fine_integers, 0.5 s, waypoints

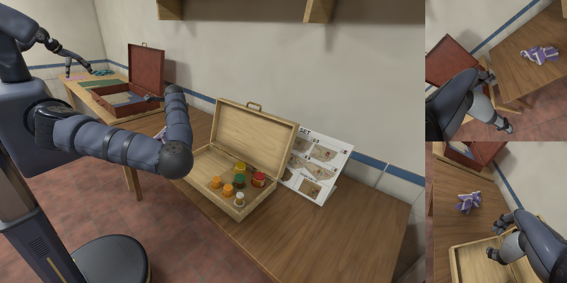R 498 -181 308, 12 13 -98, 70 69 18, 34, tips 15 23 124, 24 71 126, 7 72 125, -10 40 66, -21 39 60. L 351 453 445, 2 -1 -100, -100 3 -2, 96, tips 15 12 123, 21 -106 124, 4 -106 125, -13 -107 122, -28 -104 102. Base. Camera -29 -849 708, 65 56 -51, 66 -75 2
49776,-18139,30755,11804,28301,2578,3388,1511,2266,12394,2373,7113,12554,665,7195,12522,-956,4041,6599,-2093,3877,5955,35071,45315,44487,-21862,22493,-345,9600,1503,1201,12308,2111,-10566,12424,399,-10620,12530,-1256,-10690,12154,-2815,-10437,10222,0,0,0

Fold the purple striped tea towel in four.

49868,-18108,30719,11808,28310,2566,3393,1433,2305,12399,2372,7131,12558,660,7159,12525,-963,4015,6571,-2069,3877,5970,46568,39319,30738,-19022,24305,-1139,9600,1502,1197,12309,2112,-10564,12424,399,-10618,12530,-1257,-10691,12154,-2815,-10436,10223,0,0,-1
